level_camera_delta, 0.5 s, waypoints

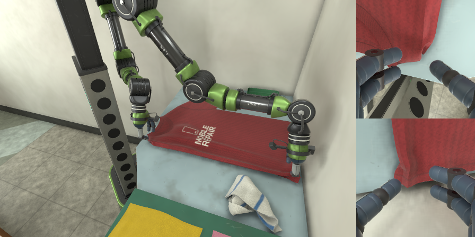R 385 606 480, 22 96 17, 30 -23 93, 30, tips 0 -24 145, 12 23 147, -12 23 146. L -175 606 703, 12 97 21, -33 24 -91, 30, tips 0 24 145, 12 -23 147, -12 -23 147. Base. Camera 676, -4 60 80, 100 6 0

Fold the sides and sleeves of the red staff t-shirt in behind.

R503476508491500499499t500499500i500501500m500500500 L503476508493500503499t500501500i500500500m500499500 B500500500
